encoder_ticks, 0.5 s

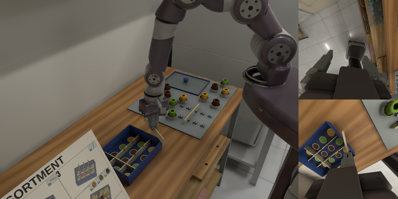R joints 28 40 26 103 -2 11 60, 371 -352 107, 0 -1 -100, -100 -7 0, 2. L joints 7 22 13 109 0 35 -7, 426 231 267, 0 0 -100, 0 -100 0, 94. Torso joints 812. Base. Camera 682 311 727, -34 -76 -56, -91 40 0
2362,2507,2340,3219,2028,2169,2730,2,2124,2304,2196,3288,2046,2452,1974,94,812,0,0,2048

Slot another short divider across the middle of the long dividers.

2284,2637,2262,3029,2048,2307,2546,0,2124,2303,2196,3289,2047,2452,1973,94,812,0,0,2048
